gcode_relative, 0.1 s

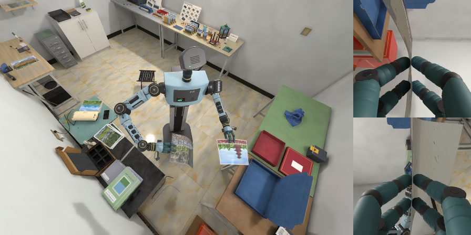R 469 -130 327, 11 97 -24, -2 -24 -97, 0, tips 18 -7 132, 19 9 133, -19 7 133, -19 -9 132. L 427 371 216, 100 0 -3, 3 0 100, 0, tips 19 6 133, 19 -9 132, -19 -10 132, -19 5 132. Base. Camera 737 -183 1224, -50 10 -86, 12 99 4

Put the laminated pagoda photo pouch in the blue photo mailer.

T1 G91 G1 X-0.4 Y0.1 Z0.2
M100 (base) 1.4 2.9 0.4
